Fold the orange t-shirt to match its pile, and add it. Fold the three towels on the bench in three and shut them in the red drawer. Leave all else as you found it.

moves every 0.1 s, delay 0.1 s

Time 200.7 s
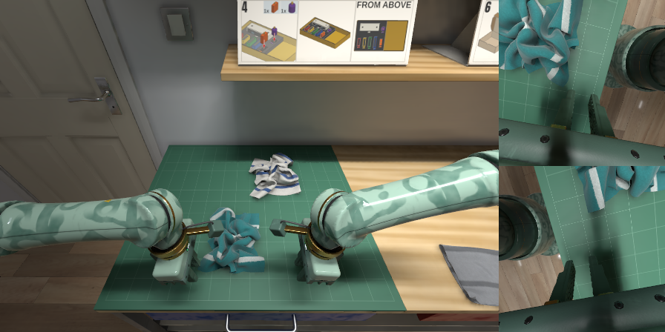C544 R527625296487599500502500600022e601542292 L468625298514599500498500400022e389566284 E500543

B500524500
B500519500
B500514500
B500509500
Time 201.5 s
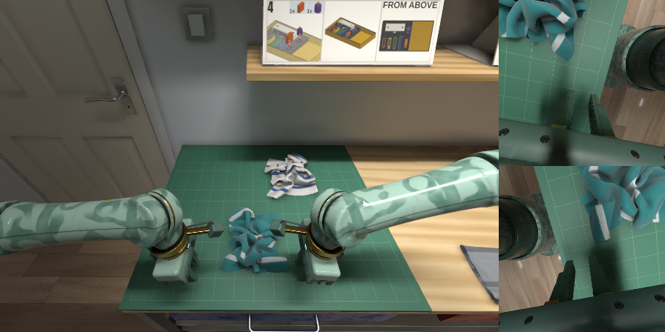C544 R527625296487599500502500600022e601542292 L468625298514599500498500400022e389566284 E500543

R494507507500500498500 L511507507500500502500
R491512512500500497500 L518512512500500504500
R490514515500500496500 L523514515500500505500
R490514514500501495500 L523514514500500505500
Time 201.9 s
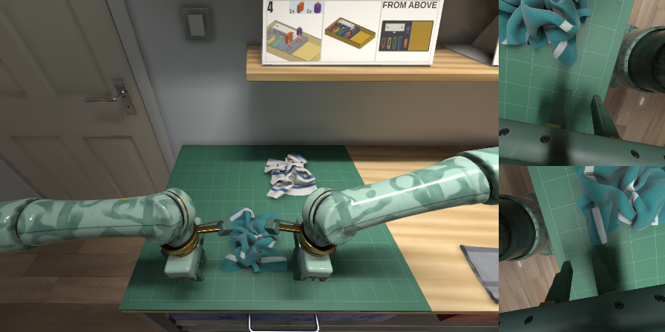C544 R525628299490599500502500600030e597543295 L472628301510599500498500400030e395568288 E500543

R491512513500501496500 L519512512500501504500
R493509509500500497500 L514509509501501503500
R495506506 L511506506501500502500
hold
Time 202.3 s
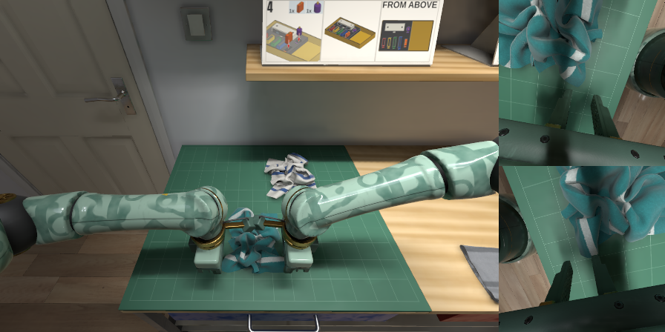C544 R521633305496600500502501600030e588546299 L480633306504600499497499400030e407570294 E500543

R499500501
L500499500
hold
hold
hold
